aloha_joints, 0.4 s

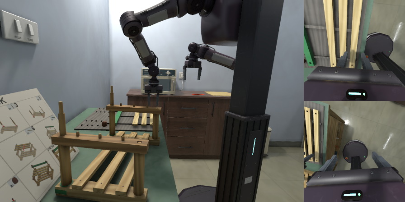R joints 3 0 -37 112 5 -114 32, 376 -13 282, 0 0 -100, 0 -100 0, 110. L joints 37 64 -79 103 -56 -28 -83, 331 296 122, 0 0 -100, -35 -94 0, 41. Torso joints 925. Base. Camera -670 709 367, 91 -37 -21, -37 -93 3
[0.649, 1.118, -1.379, 1.794, -0.975, -0.490, -1.441, 0.38, 0.047, 0.005, -0.639, 1.948, 0.079, -1.983, 0.566, 1.00, 0.925, 0.000, 0.000, 0.000]

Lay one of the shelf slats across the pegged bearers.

[0.652, 0.992, -1.390, 1.614, -0.938, -0.476, -1.507, 0.38, 0.047, 0.005, -0.638, 1.947, 0.079, -1.983, 0.565, 1.00, 0.925, 0.000, 0.000, 0.000]
